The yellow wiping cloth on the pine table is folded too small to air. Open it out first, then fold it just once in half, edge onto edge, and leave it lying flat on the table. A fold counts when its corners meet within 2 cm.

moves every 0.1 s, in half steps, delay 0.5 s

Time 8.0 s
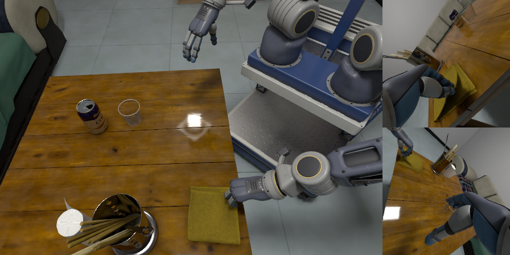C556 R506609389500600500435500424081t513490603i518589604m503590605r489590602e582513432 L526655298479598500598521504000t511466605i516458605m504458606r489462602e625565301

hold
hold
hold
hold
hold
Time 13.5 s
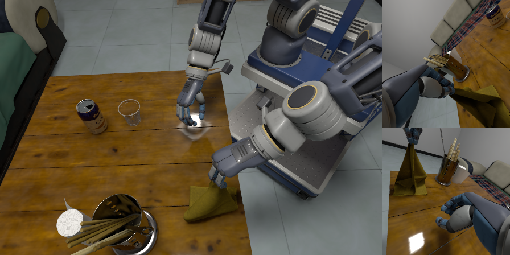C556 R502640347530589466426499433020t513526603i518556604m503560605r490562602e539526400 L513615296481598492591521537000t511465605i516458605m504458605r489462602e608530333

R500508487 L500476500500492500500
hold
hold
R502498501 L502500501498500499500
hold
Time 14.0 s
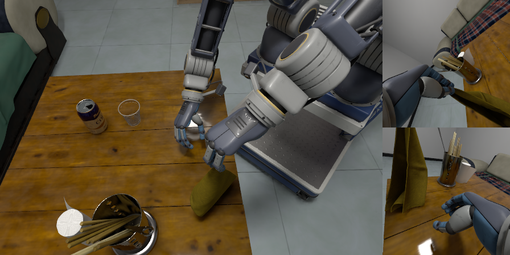C556 R501648335536583457423500436032t513517604i518561606m503562606r490562602e530536390 L510599297482598489582522553000t511465605i516458605m504458606r489462602e598522358

hold
hold
hold
hold
R502496501
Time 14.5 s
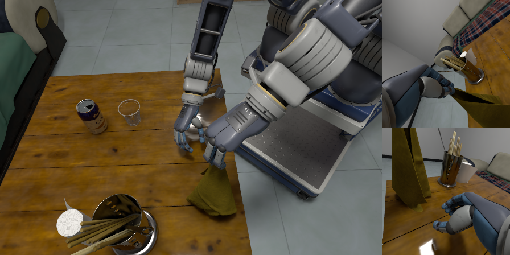C556 R501649333536582456423500436032t513517604i518562606m503562606r490562602e529538388 L510597297482598488581521554000t511465605i516458605m504458606r489462602e597521361

hold
hold
hold
hold
R498502495501496498500
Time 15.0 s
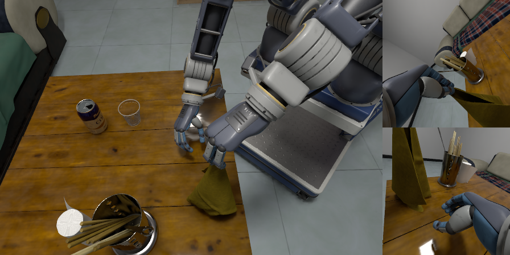C556 R501649334536582456423500436032t513517604i518562606m503562606r490562602e529538388 L510597297482598488581521554000t511465605i516458605m504458606r489462602e597521361

R495506487503490497500
R494508480504484495500
R494508475505480494500
R492510470507476494500
R492510465507474494500
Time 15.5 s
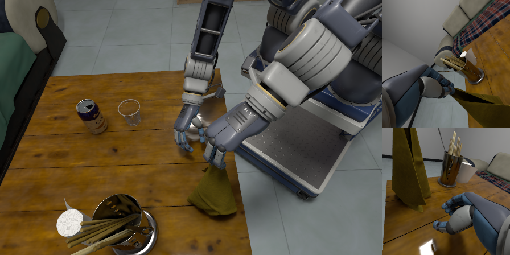C556 R501649333537582456423500436032t513517604i518562606m503562606r490562602e529537389 L510597297482598488581521554000t511465605i516458605m504458606r489462602e597521361

R495512467508474493500
R502510468508474493500
R516508465507482494500e494522480
R527506464503492497500e501512483
R534502469e509502484
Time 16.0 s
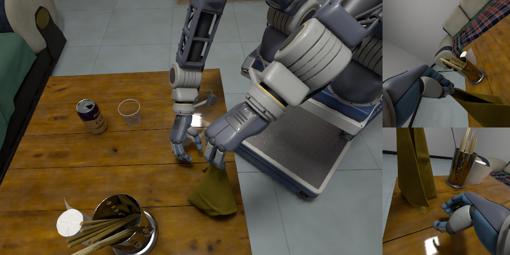C556 R499652327547582468436507424032t513517604i518562606m503562606r490562602e524542388 L510597297482598488581521554000t511465605i516458605m504458606r489462602e597521361

R535498476
R529498485 L501500503
R521498488
R511498494
hold
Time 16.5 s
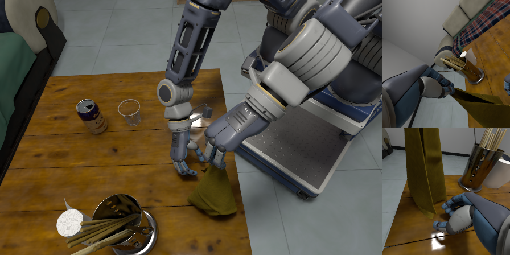C556 R503654318555581480449514415032t513517604i518562606m503562606r490562602e521548383 L510597297482598488581521554000t510465605i516458605m504458606r489462602e597521361

hold
Rt500505500i500494500m500494500r500495500
hold
Rt500505500i500494500m500494500r500495500
Rt500504500i500494500m500494500r500495500
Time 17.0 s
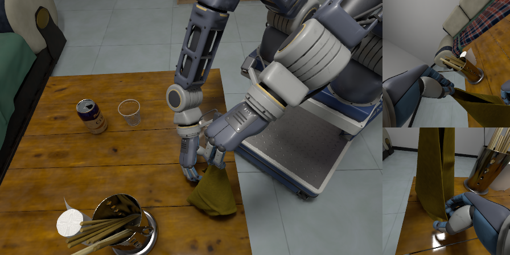C556 R508654315555581480449514415032t513517604i518562606m503562606r490562602e524547381 L510597297482598488581521554000t510465605i516458605m504458606r489462602e597521361

Rt500504500i500494500m500494500r500495500
Rt500504500i500494500m500494500r500494500
Rt500504500i500493500m500494500r500494500
Rt500504500i500494500m500494500r500494500
Rt500504500i500493500m500494500r500494500
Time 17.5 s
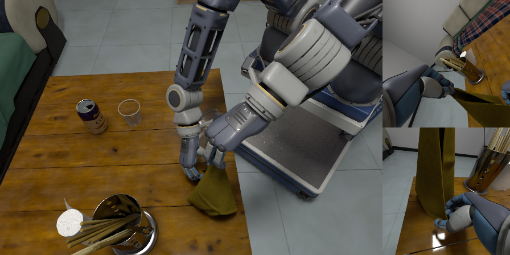C556 R508654315555581480449514415021t513522604i518556606m503556606r490557602e524547381 L510597297482598488581521554000t510465605i516458605m504458606r489462602e597521361

Rt500505500i500494499m500494499r500494500
Rt500505500i500493498m500494499r500494500
Rt500505500i500494498m500494499r500494500
Rt500506500m500495500r500494499
Rt500507500
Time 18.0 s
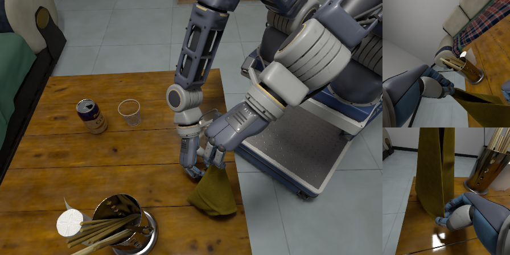C556 R508654315555581480449514415007t513527605i518547606m503547606r490549602e524547381 L510597297482598488581521554000t510465605i516458605m504457606r489462602e597521361

Rt500508498i499497499m500498499
Rt501514495i499493497m501495497r500499500
Rt502520492i498489495m501493496
hold
hold
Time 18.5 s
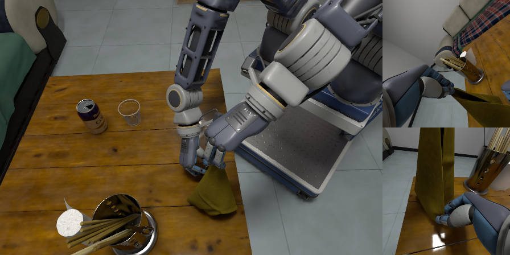C556 R508654315555581480449514415000t513530606i518542605m503540606r489540602e524547381 L510597297482598488581521554000t510465605i516458605m504457606r489462602e597521361

hold
hold
hold
R490486507499500506500 L500492500499500502500
R478472514497502512500 L500484500
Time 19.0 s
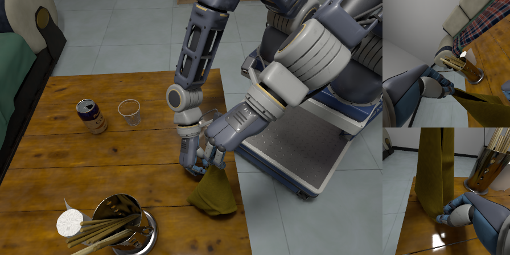C556 R508654315555581480449514415000t512531605i517542605m503540606r489538602e524547381 L510597297482598488581521554000t510465605i516458605m504457606r489462602e597521361

R466460517497504516500 L499478497498498504500
R458452520499504517500 L495476496497498505500
R449442520498504519500 L492474494496498505500
R441436519496504522500 L489472491496498505500
R434434518496506522500 L485474489496498505500
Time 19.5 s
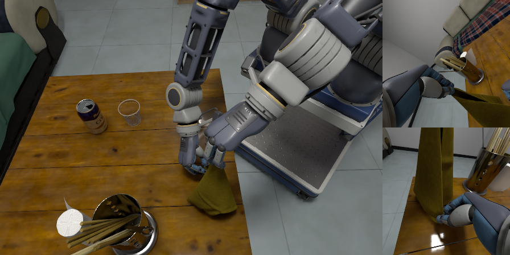C556 R506652316552583479448511415000t512531605i517542605m503540606r489538602e525545383 L510596297482598488581522554000t510465605i516458605m504457606r489462602e597521362

R432434515497506521500 L484478486497498505500
R433432511497504521500 L483480488497498505500
R434432509497504521500 L483482485496498505500
R435432508497504521500 L481484485496498505500
R434430505497506521500 L481488485496498505500
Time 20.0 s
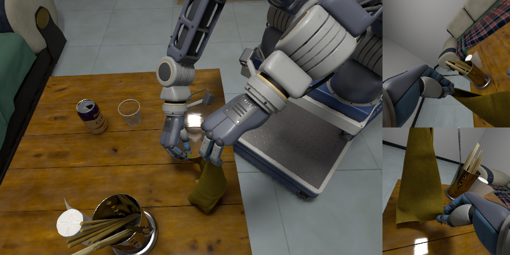C556 R493639320537590475444500417000t512531605i517542605m503540606r489538602e528538388 L507590295478596485579527555000t510465605i516458605m504457606r489462602e597521363

R435430503497506521500 L481492485496498505500
R436428499496506522500 L481496485497498505500
R438428496497506525500 L480500482497498505500
R440428492497506525500 L480504482496498505500
R442430491496506527500 L481510485495498506500
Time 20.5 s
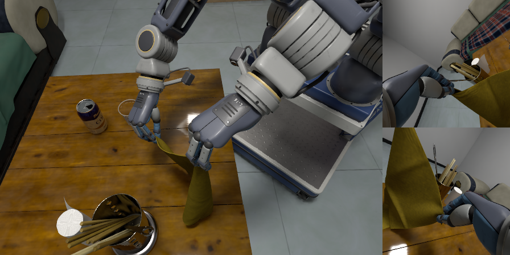C556 R474622322518594472441487420000t512532605i517542605m503539606r489538602e531533393 L502586290474595482577532556000t510465605i516458605m504457606r489462602e594522362

R450434490496506529500 L482514487495498506500
R460446491496506527500 L487518490495498506500
R473460492496506522500 L492518494497498505500
R485472495497504516500 L497516497498498504500
R490480498499502513500 L500512500498498504500
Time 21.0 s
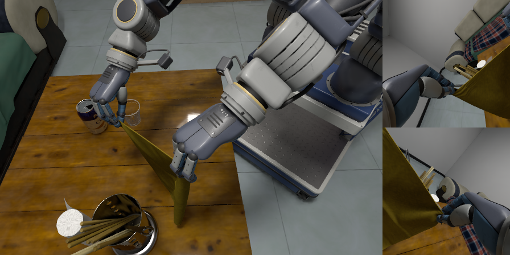C556 R456603321496595469441472424000t512532605i517542605m503539606r489538602e533531395 L496586286471593478574537556000t510465605i516458605m504457606r489462602e590525358

hold
hold
hold
hold
hold
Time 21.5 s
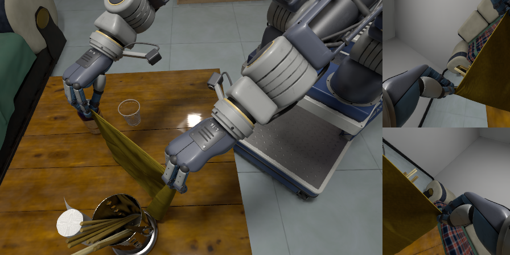C556 R448592319476591466445459427000t512532605i517542605m503539606r489538602e533530396 L493591283467591475572541556000t510465605i516458605m504457606r489462602e589528353

L503498499
hold
hold
hold
hold
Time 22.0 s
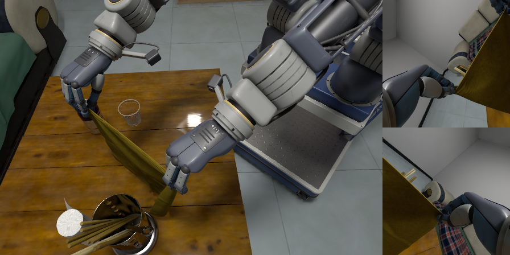C556 R447591318475591466446458427000t512532605i517542605m503539606r489538602e533530397 L493591283467591474571542556000t510465605i516458605m504457606r489462602e590528352

hold
hold
hold
hold
hold
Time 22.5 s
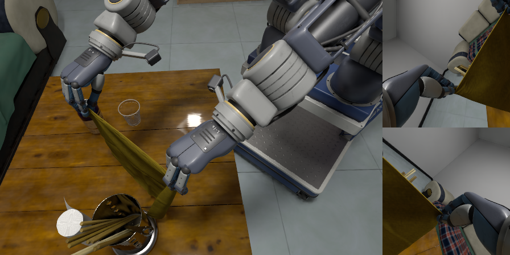C556 R447591318475591466446458427000t512532605i517542605m503539606r489538602e533530397 L494592283467591474571542556000t510465605i516458605m504457606r489462602e590528352

hold
hold
hold
hold
hold
